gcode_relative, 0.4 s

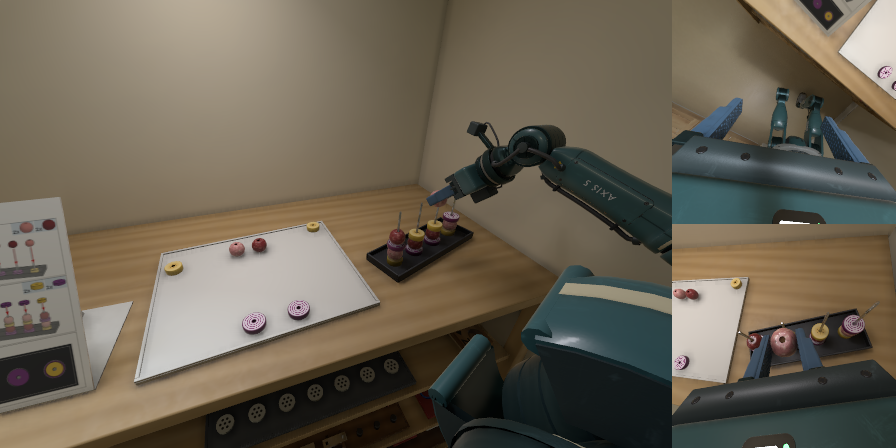R 373 -601 179, 71 -5 -70, -7 -100 0, 33. L 376 181 323, 0 0 -100, 0 -100 0, 110. Base. Head -41 31. Camera 97 -59 448, 65 -56 -51, -66 -76 0

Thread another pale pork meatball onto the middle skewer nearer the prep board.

T1 G91 G1 X15.4 Y-0.6 Z-1.1 A0.0 B0.0 C0.0 S28.8
